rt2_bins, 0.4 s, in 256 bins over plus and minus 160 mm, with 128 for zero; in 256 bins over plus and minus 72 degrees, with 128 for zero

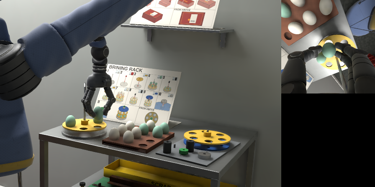R 582 167 909, 0 0 -100, -100 10 0, 37, tips 0 -30 176, 15 29 178, -15 30 178. Base. Camera -305 -1405 1358, 56 80 -20, 82 -57 4

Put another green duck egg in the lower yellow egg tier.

0 127 129 120 129 128 128 217 128 128 128 128 128 128 128 128 128 128 128 128
